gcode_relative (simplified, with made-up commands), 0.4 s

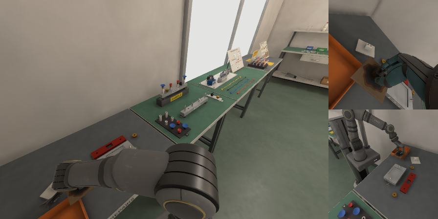R 394 252 108, 0 -1 -100, 98 19 0, 15, tips 13 24 104, 19 51 105, 4 52 105. Base. Camera 13 112 626, 69 -44 -58, -54 -84 0

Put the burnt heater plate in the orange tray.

G91 G1 X-41.7 Y66.7 Z-9.6 A0.3 B0.1 C-0.4 S0.2
